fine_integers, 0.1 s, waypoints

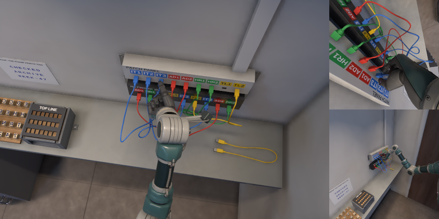R 738 -215 1185, 92 38 -10, -11 0 -99, 10, tips 15 29 124, 15 64 125, 6 43 73, -10 40 66, -22 39 57. Base. Camera 307 -292 2076, 38 6 -93, 15 -99 0
73775,-21467,118542,-14292,10007,-8503,1012,1477,2881,12397,1500,6450,12525,595,4336,7347,-987,4045,6568,-2166,3930,5661,0,0,0

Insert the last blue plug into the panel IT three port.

67539,-22225,119142,-14240,10029,-8459,1056,1472,2799,12384,1446,6519,12496,573,4351,7357,-985,3957,6699,-2166,3930,5861,-18,-4,-4
